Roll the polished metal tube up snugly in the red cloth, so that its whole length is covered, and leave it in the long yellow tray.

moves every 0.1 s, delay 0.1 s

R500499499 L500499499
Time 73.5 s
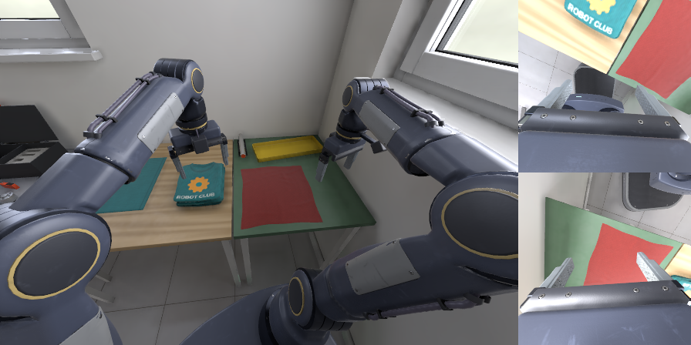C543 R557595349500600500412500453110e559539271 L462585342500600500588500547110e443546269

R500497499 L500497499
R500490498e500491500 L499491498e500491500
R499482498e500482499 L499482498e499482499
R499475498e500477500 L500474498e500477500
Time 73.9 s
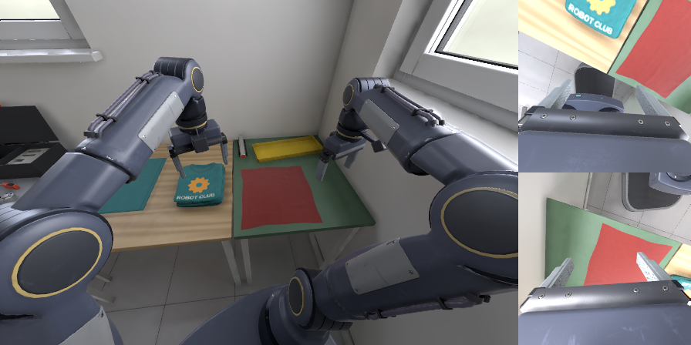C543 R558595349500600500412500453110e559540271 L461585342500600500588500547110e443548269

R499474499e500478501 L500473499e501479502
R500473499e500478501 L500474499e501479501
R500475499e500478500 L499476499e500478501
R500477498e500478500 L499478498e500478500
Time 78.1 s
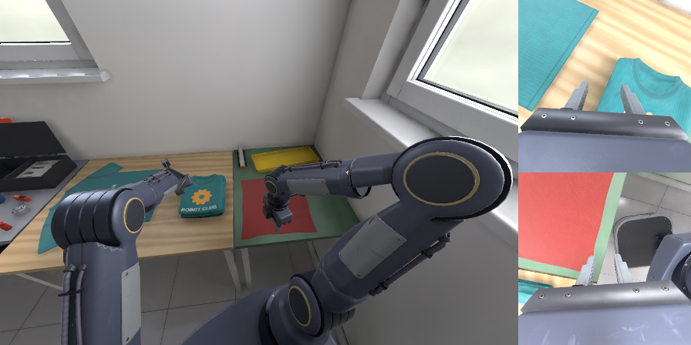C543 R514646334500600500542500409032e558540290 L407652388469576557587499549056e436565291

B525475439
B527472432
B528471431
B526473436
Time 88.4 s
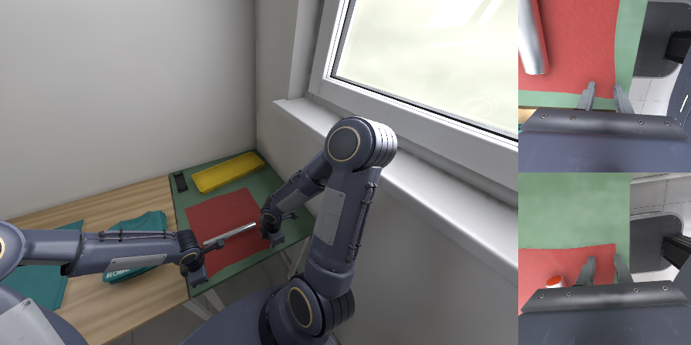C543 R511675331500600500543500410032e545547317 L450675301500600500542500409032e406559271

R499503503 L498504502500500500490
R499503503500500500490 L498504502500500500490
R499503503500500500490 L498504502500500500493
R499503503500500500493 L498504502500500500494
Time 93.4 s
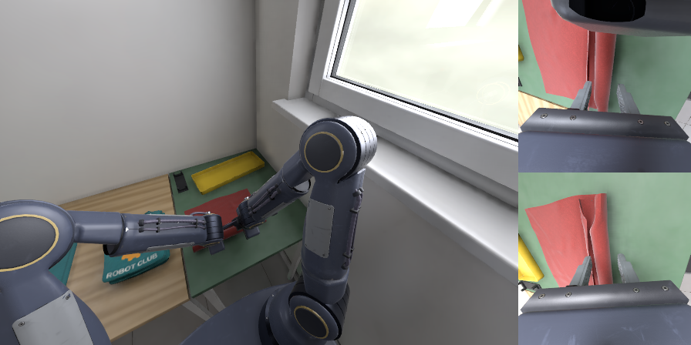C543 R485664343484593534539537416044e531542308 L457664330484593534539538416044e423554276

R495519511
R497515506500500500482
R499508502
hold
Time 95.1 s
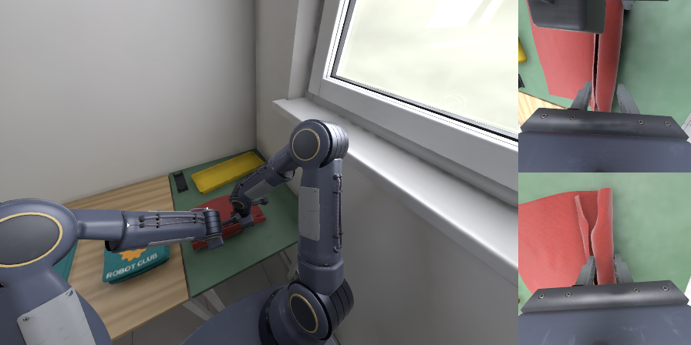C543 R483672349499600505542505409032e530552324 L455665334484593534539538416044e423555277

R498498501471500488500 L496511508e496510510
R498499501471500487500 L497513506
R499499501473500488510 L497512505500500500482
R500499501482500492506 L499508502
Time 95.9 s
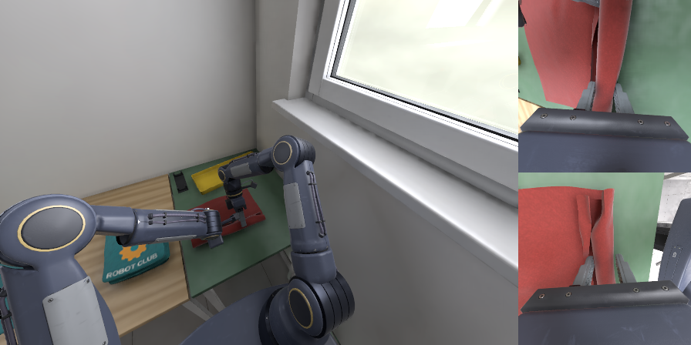C543 R482671350520587454536450421037e523572343 L454671338484593534539537416032e422560282

R501500500 L499500499499500499500
R499492504 L498500500491500496492
R496483509502500500507 L498500502482500492500
R496481508514500506500 L498500503474500488500
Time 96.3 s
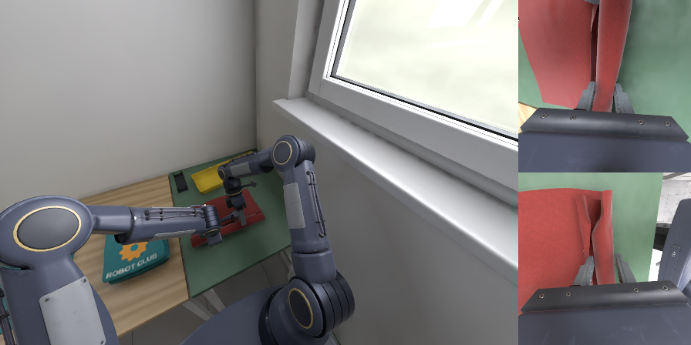C543 R481669351520587454536450421038e522572343 L453671338487596526540529413032e420561282

R498485504529500512500 L498500503470500486500
R501491499539500517500 L499500502468500485500
R502497497541499518500 L499500502468500484500
R502501496533499516500 L500500501474500487500
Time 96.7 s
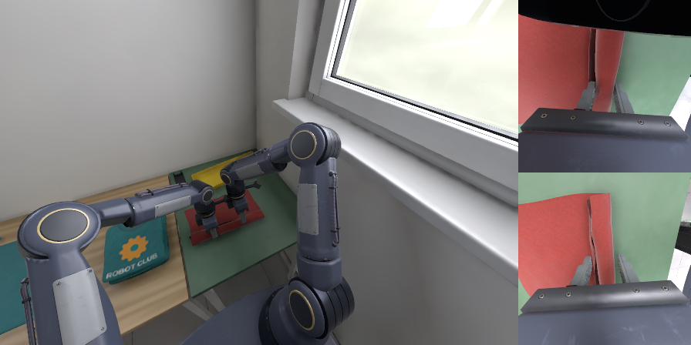C543 R481664353507599487541485410044e530557331 L453671339504599489542489410032e410576289

R499504497524500512500 L500500501482500491500
R499506500519500509500 L500501500486500494500
R498507500517500508500 L499501500488500494500
R498512501 L499501499493500497500
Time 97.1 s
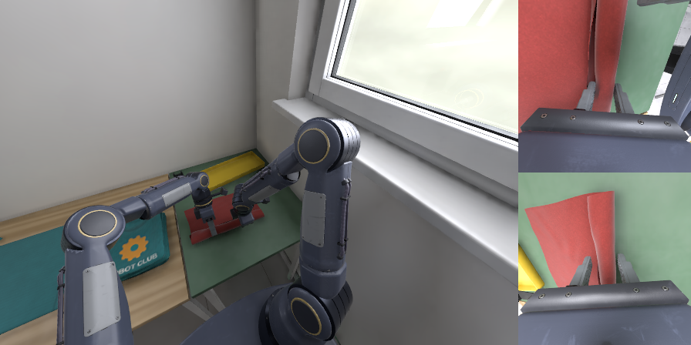C543 R481666353487595529540532414044e531547317 L452671340520589458537454419032e410590297

R497516503503500502482e472504502 L500501499498500499510
R499512504e481505504 L500501499499500500506
Re492502501
hold
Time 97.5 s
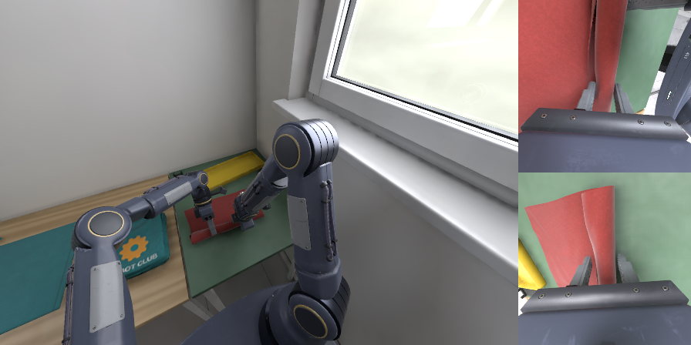C543 R480671354484593534539537416044e520547315 L452671340522586454536449422032e411593299

hold
hold
R500500500499500499500 L500500499
R500500501495500497492 L499494502
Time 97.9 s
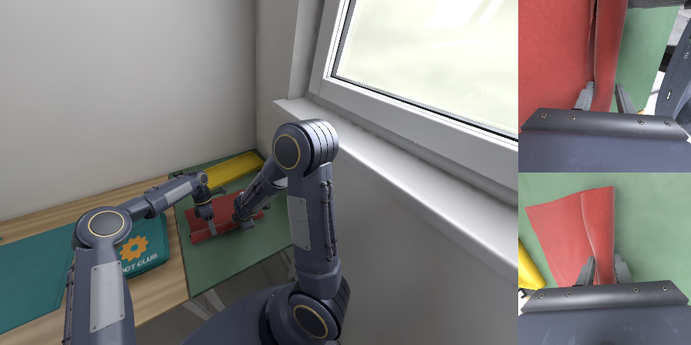C543 R480671354484593534539537416032e520547315 L452671340522586454536450422037e411593299

R499500501490500495500 L497489505500500501500e501502501
R499500501487500494500 L497485507501500501496e502499501
R499500501482500492500 L496487504505491505500
R499500501476500489500 L496488501510478511495
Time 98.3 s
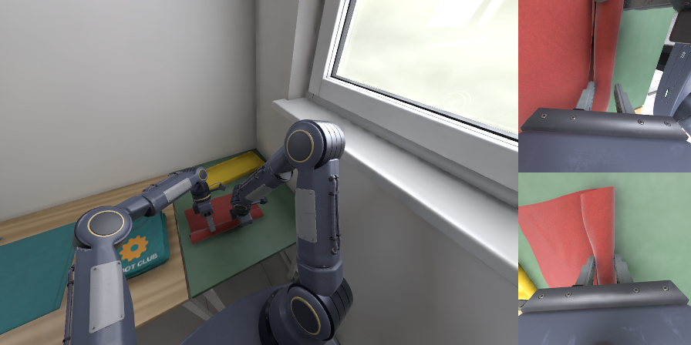C543 R480672355492598520541521411032e527551322 L451667343521587456538451421034e412593299

R499500502471500487500 L496492496515468517500
R498500502468500486500 L497497492518463519495
R498499502468500486500 L497500490518463519500
R498499502469500486500 L496500490517464518500
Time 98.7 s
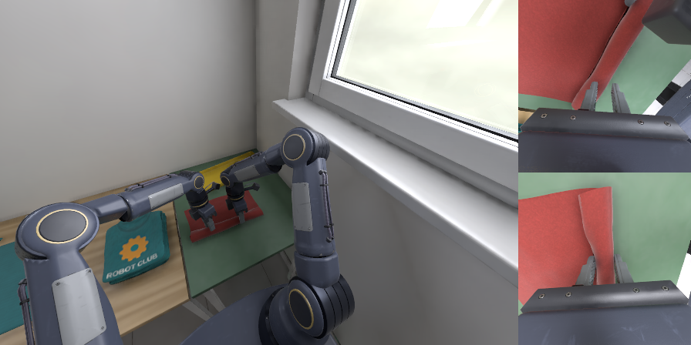C543 R479671356510597477541475412032e527563336 L450665341512598485579481442024e409576289

R499500501479500490500 L497499493512475512500
hold
L500499498501497501500
L500499499
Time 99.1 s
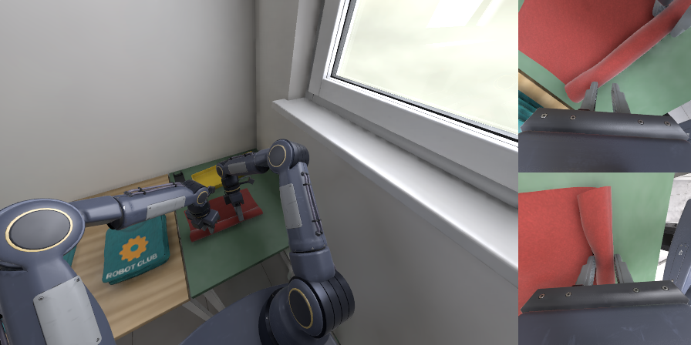C543 R479671357521587455536450421032e520577345 L449665339500600500594500465024e415563282

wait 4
R501500499
hold
hold
L500505499
R500500499500500500510 L500510499
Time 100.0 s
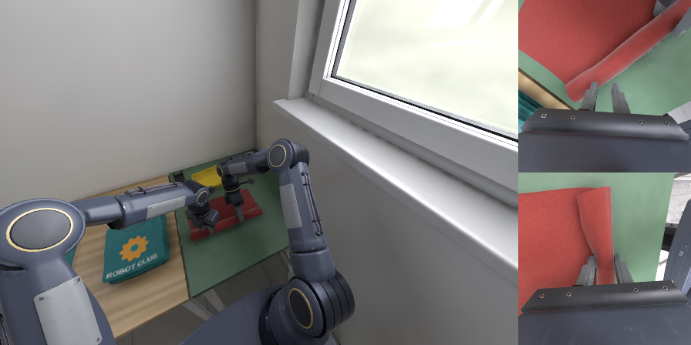C543 R479671357521587455536450421032e520577345 L449665339500600500594500466024e415563282

R500500499500500500506 L500508499
hold
L500502499
R500500501
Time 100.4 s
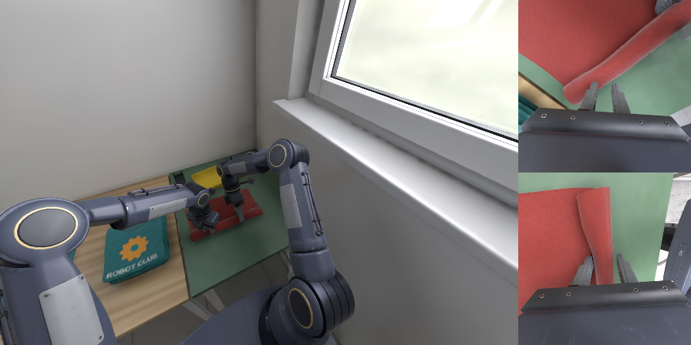C543 R479671357521587455536450421041e520577345 L449667339500600501594500466024e415564283

R497490506 L499502501
R495481511501502500496 L498502503
R495480512509512500500 L496502508
R499486509517525500495 L494502513
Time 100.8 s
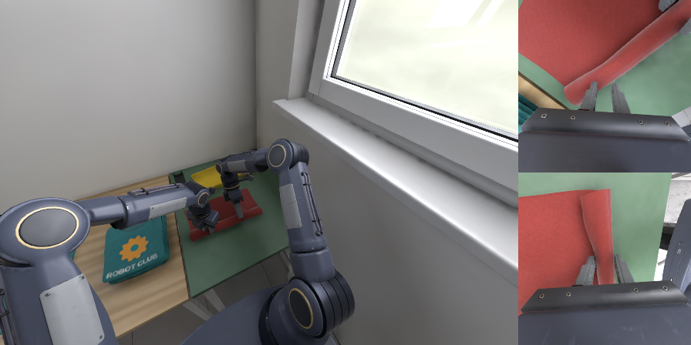C543 R478668359520587455536451421034e520576345 L448667340500600501594500466024e415565283

R503493504524534501500 L491502518e495515510
R506499500527538501495 L490502520
R508501498527538501500 L490502520
R508501499523533502500 L492502517
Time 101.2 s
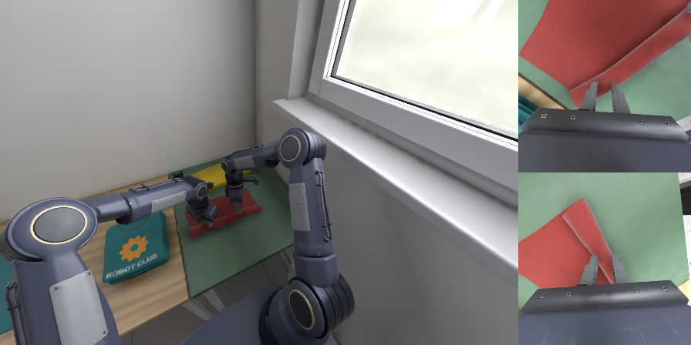C543 R479665362505598479496479402024e526562335 L445667347500600500594500466024e414569286

R505505499515521501500 L494501510
R501508501 L498500503
R495507511 L499495501
R490502522 L499490501
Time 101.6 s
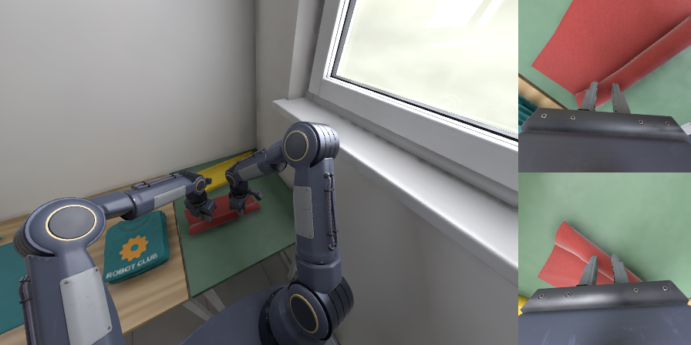C543 R481667362500600500465500406024e526554327 L443667352500600500594500466024e414572289

R486501529 L500493499
R486501530 L502499496
R491502520 L502506496
R496502507 L501507498
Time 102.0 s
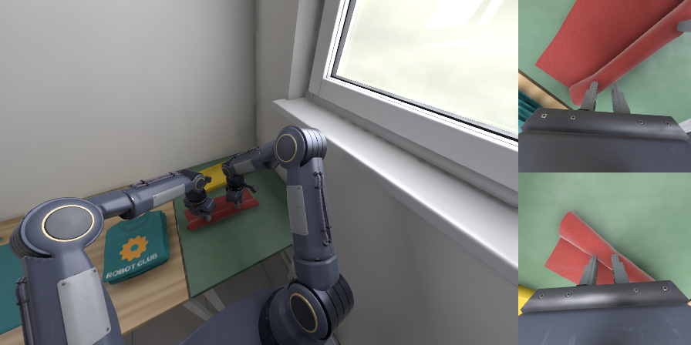C543 R476667373500600500465500406024e523560332 L443665352500600500594500466024e414571288

L500505499
hold
hold
R500496500 L495501510
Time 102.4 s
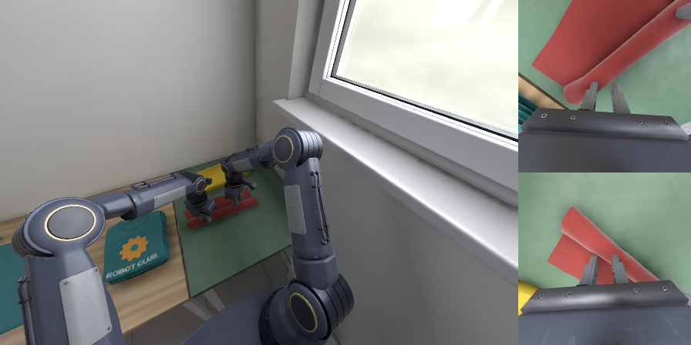C543 R475667375500600500465500406024e522561333 L443667352500600500594500466024e414571289

R499491501 L489501522
R500493499 L485501530
R501499496 L485501531
R502505496 L490501520
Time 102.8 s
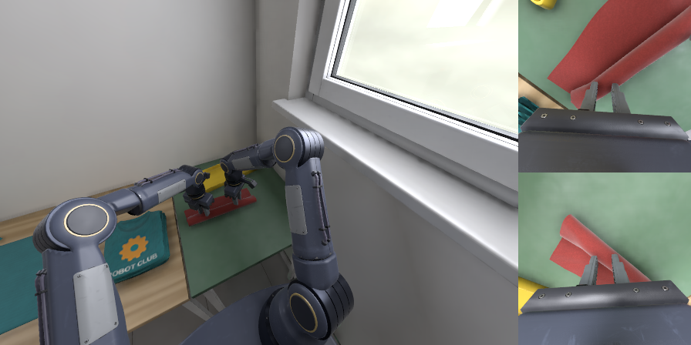C543 R475665375500600500466500406024e522560333 L438667362500600500594500466024e415576292

R500507500 L496500507
R495505511 L499495502
R489501523 L499490501
R485501531 L500493499
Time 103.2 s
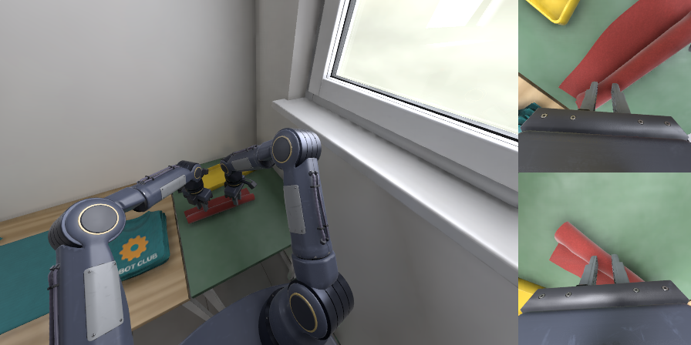C543 R474667378500600500466500406024e521561334 L436665366500600500594500466024e416580295

R485501532 L501499496
R490502521 L501505496
R496501507 L499507500
R499495501 L495505511
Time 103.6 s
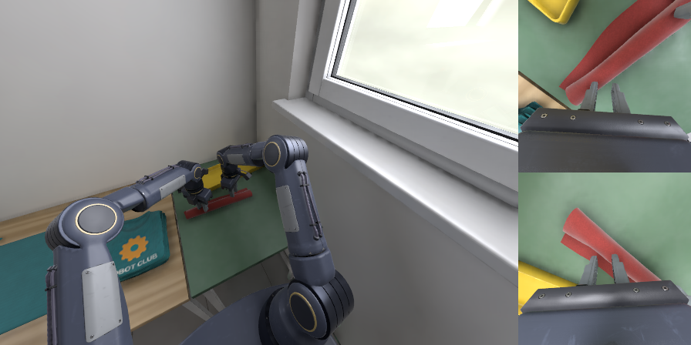C543 R469666388500600500466500406024e516569339 L437666365500600500594500466024e416579294

R499491501 L489502523
R500493499 L485501532
R501500496 L485500531
R502506496 L491500519
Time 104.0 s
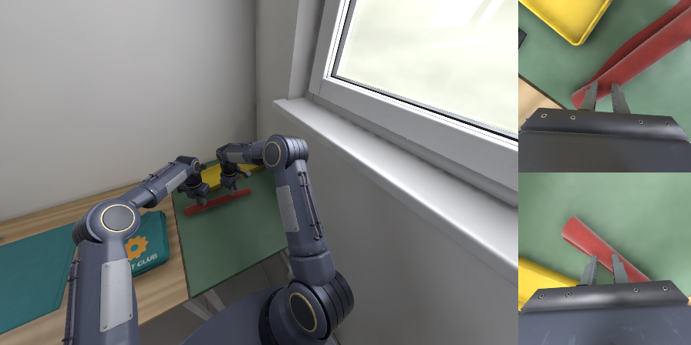C543 R468664388500600500466500406024e516568338 L432666375500600500594500466024e419586299

R500507500 L496500507
R495505510 L499495501
R489501522 L499490498
R485501531 L495493496
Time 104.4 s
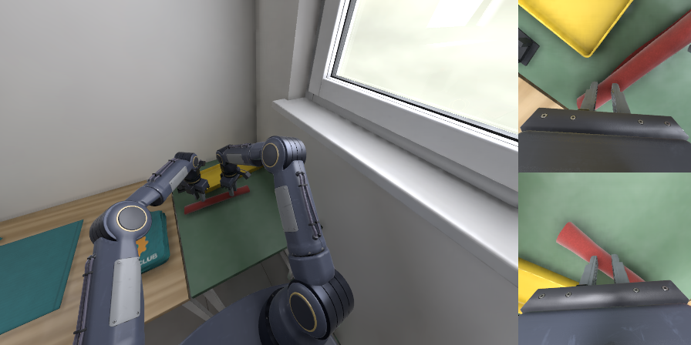C543 R467666391500600500466500406023e515570340 L430665379500600500594500466024e422592302

R485501532 L492500493
R490501521 L493506494
L497506497
L500504499
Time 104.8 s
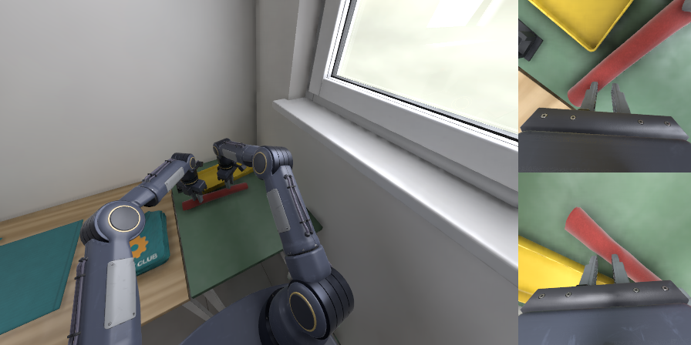C543 R462666401500600500466500406024e509580344 L428666377500600500594500466024e419590300

hold
hold
R497494496500494500506
R493488493500487500517
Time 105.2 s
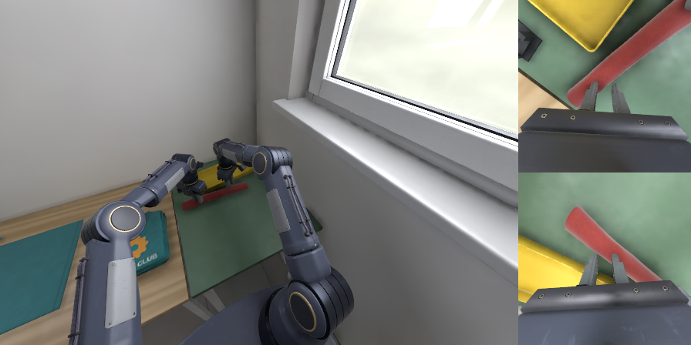C543 R462666402500600500466500406024e509581344 L428666377500600500594500466024e419590301

R487489489501478500500
R483495485501470500527
R480499483500466500500
R480501484500465500519
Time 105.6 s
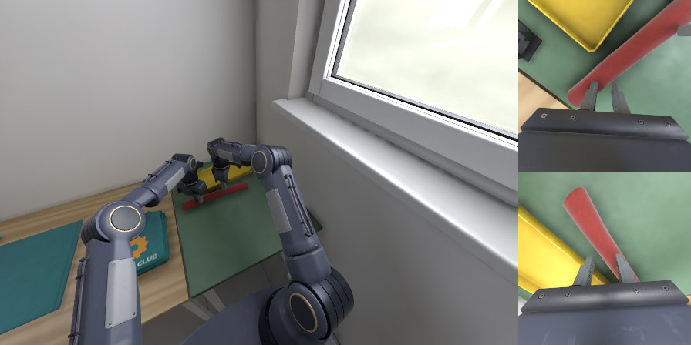C543 R457663397500600500501500400045e508579343 L428666377500600500594500466024e419590301

R482507485500469500500
R485513487500474500500
R492520492500485500500
R497522496500494500460
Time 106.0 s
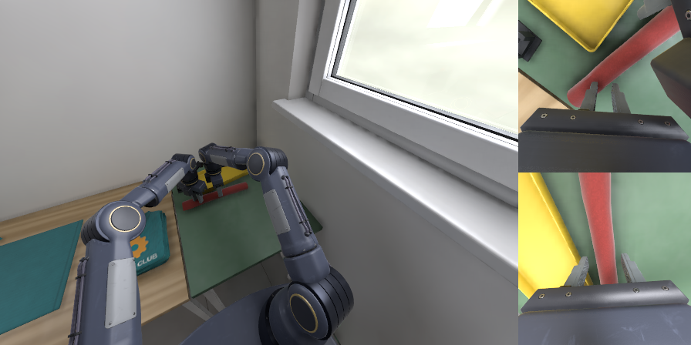C543 R450667391500600500541500409056e506580343 L428666377500600500594500466024e419590301

R501515499500500500460
R500505499500500500460
R500500499500500501460
R500499499500500501490
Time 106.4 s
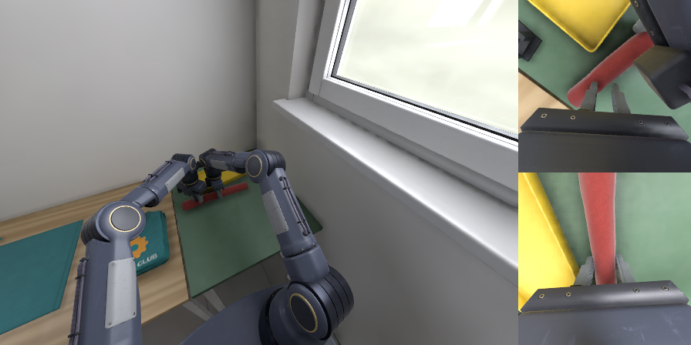C543 R449673391500600500543500410034e505583344 L428666377500600500594500466024e419590301

R500499499500501500490
R500499499500500500490
R500499499500500500490
hold
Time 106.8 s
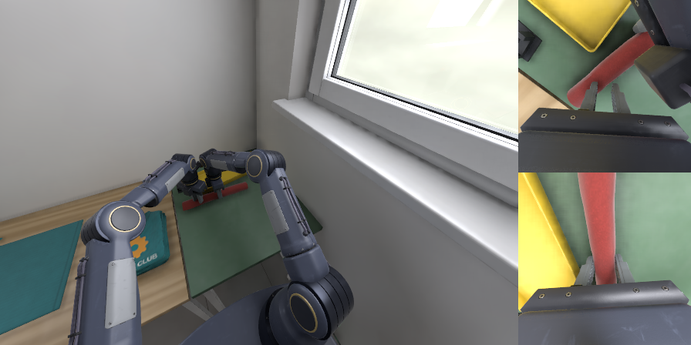C543 R449673391500600500543500410034e505583344 L428666377500600500594500466024e419590301

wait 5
R500498499
hold
hold
hold
L502480495
R500496499 L504461490
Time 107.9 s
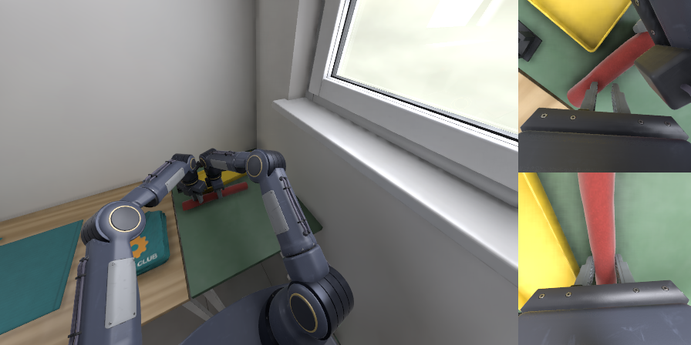C543 R449672391500600500543500410034e505583344 L428666377500600500594500466024e419590300

R499482500 L505457478e489468481
R499467504501500500500 L506466463500500500503
R502459512503499501500 L505477452
R508463521505497503500 L507485446500500500505
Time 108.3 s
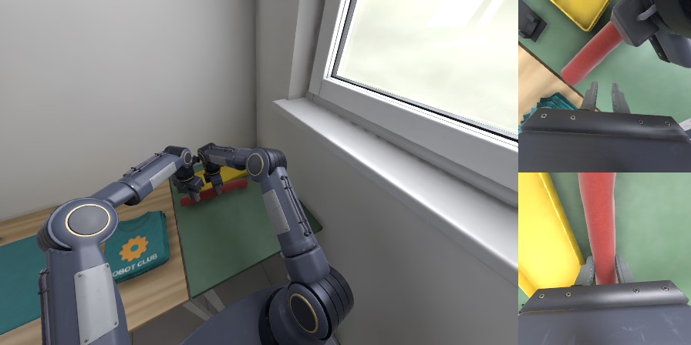C543 R449664392500600501543501410034e505581343 L430650366500600501594500466025e415577292

R516476536508495505500 L507489443
R523490547511494507500 L508489443
R526497553513493508500 L507490443
R526498553513493508500 L507489443499500499503
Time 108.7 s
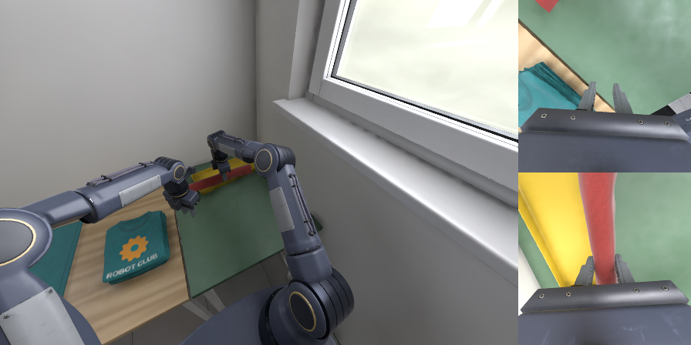C543 R456656409492599513549515414034e511579344 L433646343499600501594501466029e410561275

R521501551512493507500 L507489443
R515506549511494506500 L507490446
R503514540 L504494466
R494519531503499501500
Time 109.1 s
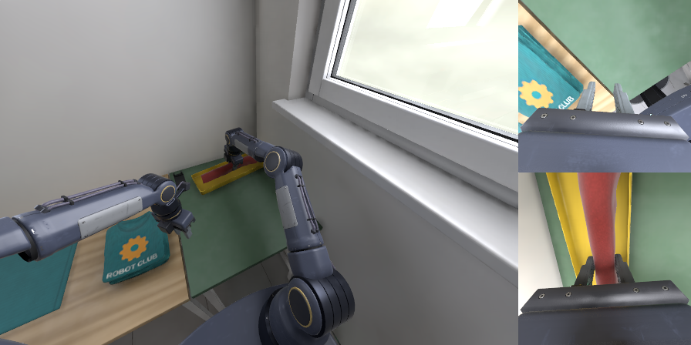C543 R464657430481594527554533423034e518586349 L436642321500600501594500466032e408550257

R491514516 L500500499
R496505505
L501499498
hold
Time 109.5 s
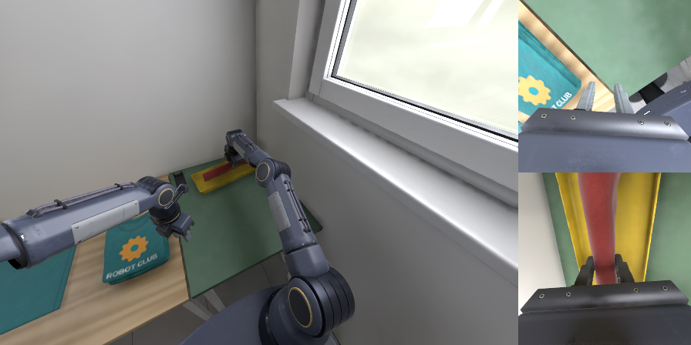C543 R462662437481594528555534423034e511599352 L436642320500600500594500466032e409549254

hold
hold
hold
L500499500
hold
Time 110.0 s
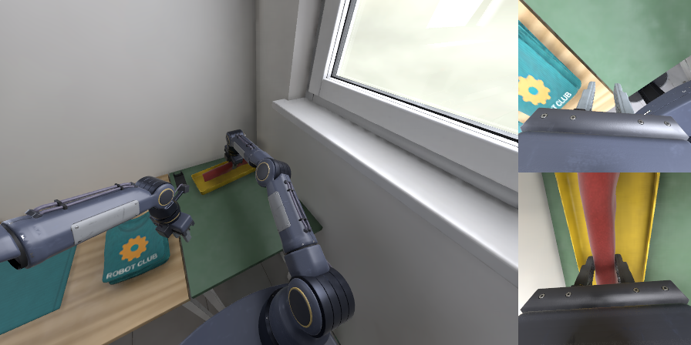C543 R462662437481594528555534423034e511599352 L436642320500600500594500466032e408549255

L500500500
L500500499
hold
R500504497
R500513495
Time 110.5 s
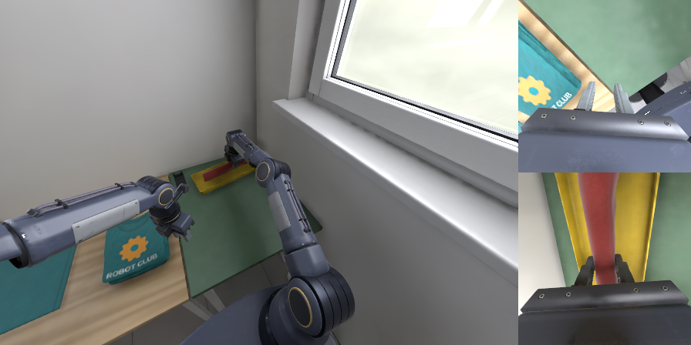C543 R462662437481594528555534423034e511599352 L436642320500600500594500466032e408549255

R502518494
R504516492
R504510492
R504506494500501501500
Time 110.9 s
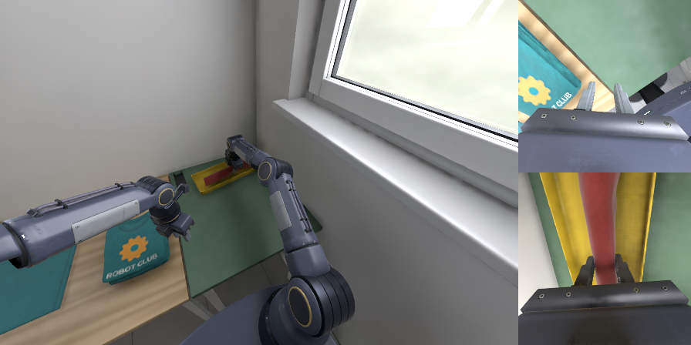C543 R462669435481594528555534423034e513598352 L436642320500600500594500466032e408549255

R502503496
R501501498500500500500
R500499498
hold
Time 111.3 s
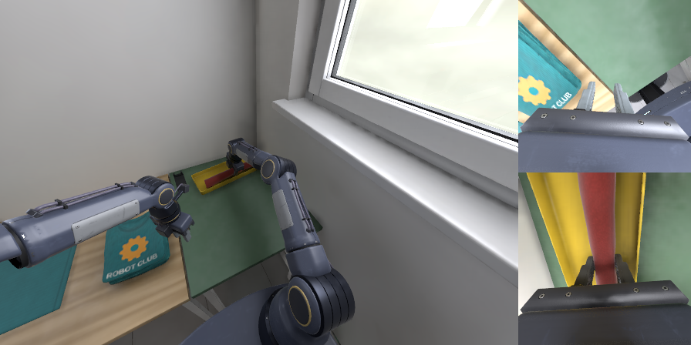C543 R463671433480594528554534423034e515596352 L436642320500600500594500466032e408549255

hold
hold
R500499500500500500510
R499498501500500500514
R498498502
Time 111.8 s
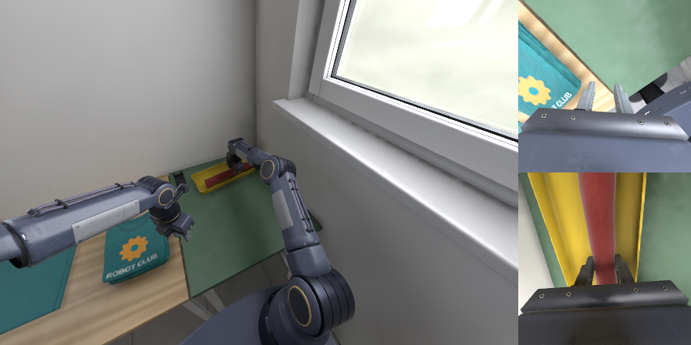C543 R463671433481594528554534423034e515597352 L436642320500600500594500466032e408549255

R498496501
R501487498
R504476493
R505469487
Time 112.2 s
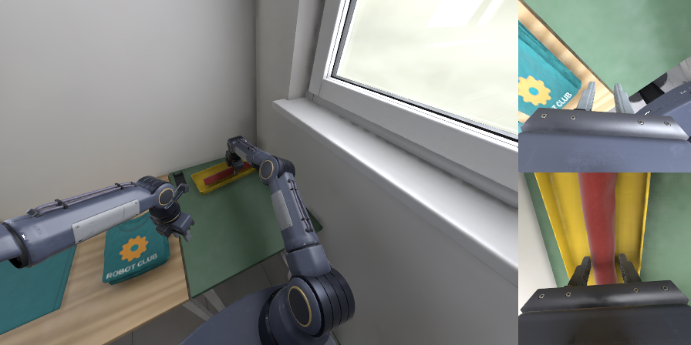C543 R463668434481594528554534423048e514597352 L436642320500600500594500466032e409549255

R503468481
R499469469
R494472457e516458481
R492474450
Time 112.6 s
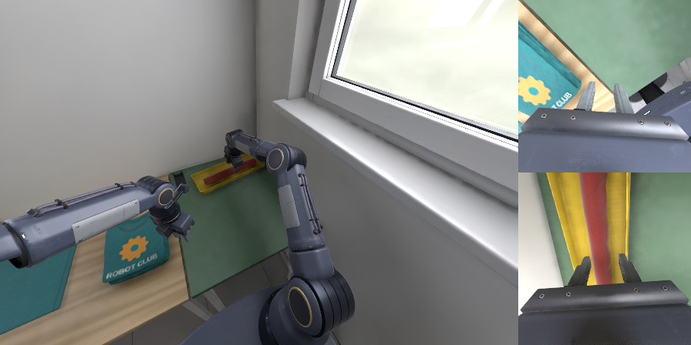C543 R463655424480594528554534423048e520582348 L436642320500600500594500466032e408549255

R491474448
R491473448
R492476452
R495485469
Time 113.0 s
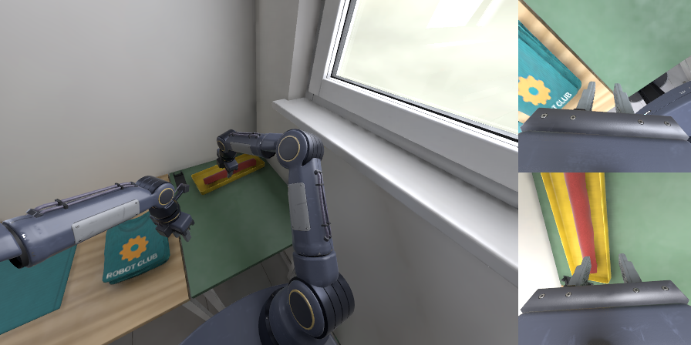C543 R459645403480594528554535423048e525565337 L436642320500600500594500466032e408549255

R498494488
hold
hold
hold
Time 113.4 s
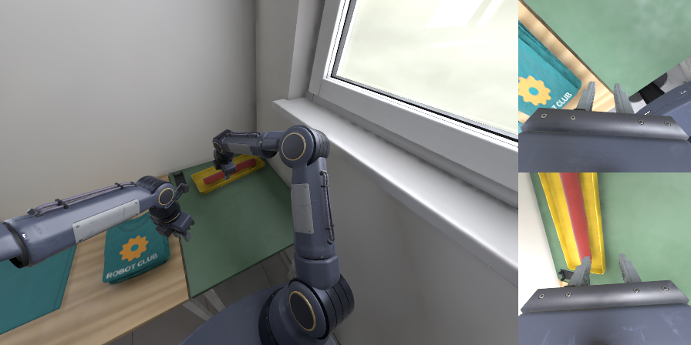C543 R458642398481594528554534423048e526560333 L436642320500600500594500466032e408549255

hold
hold
R500499500
hold
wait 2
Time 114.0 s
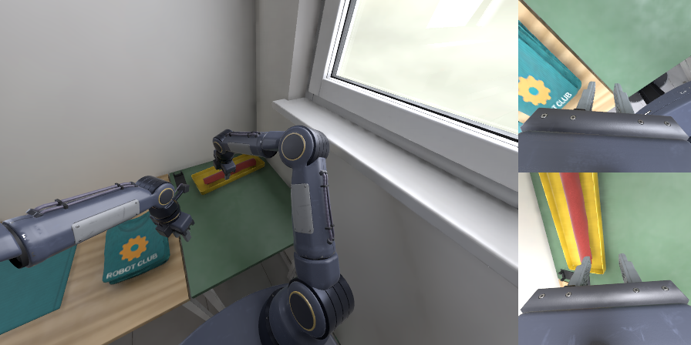C543 R458642398481594528554534423048e526560333 L436642320500600500594500466032e408549255

hold
hold
hold
hold
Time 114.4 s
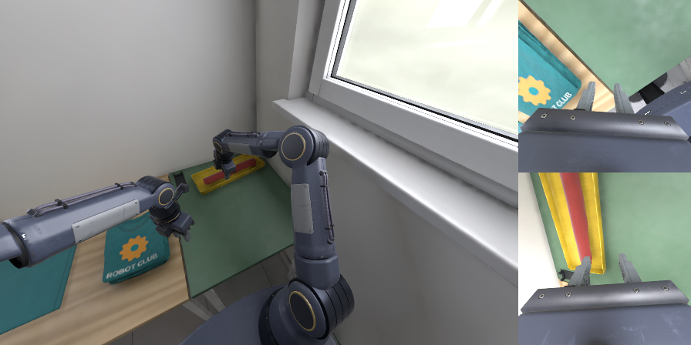C543 R458642398481594528554534423048e526560333 L436642320500600500594500466032e408549255

hold
hold
hold
hold
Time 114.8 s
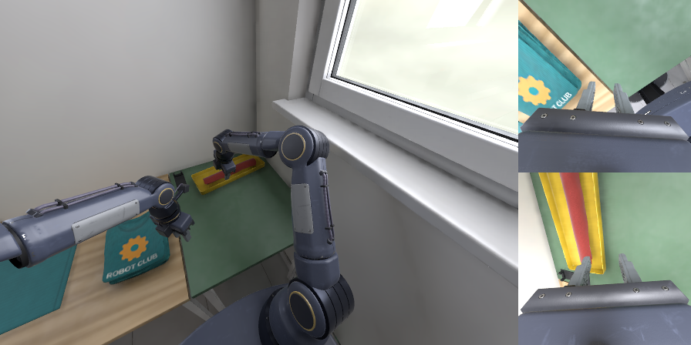C543 R458642398481594528554534423048e526560333 L436642320500600500594500466032e408549255

done
